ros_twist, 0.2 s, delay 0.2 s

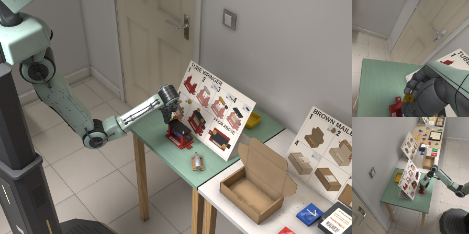R 556 -171 124, 0 -1 -100, 80 60 0, 17, tips 20 36 148, 31 72 150, 9 73 149, -14 51 68. Base. Camera -604 -1173 1479, 58 48 -66, 63 -78 0

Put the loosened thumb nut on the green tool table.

twist: {linear: {x: -0.004, y: 0.229, z: -0.022}, angular: {x: 0.01, y: -0.02, z: -0.63}}
gripper: {position: 0.002}
thumb: {thumb_x: 0.000, thumb_y: 0.000, thumb_z: 0.000}
index: {index_x: 0.000, index_y: 0.000, index_z: 0.000}
middle: {middle_x: 0.000, middle_y: 0.000, middle_z: 0.000}
ring: {ring_x: 0.000, ring_y: 0.000, ring_z: 0.000}
cmd_vel: {linear: {x: 0.000, y: 0.000}, angular: {z: 0.00}}
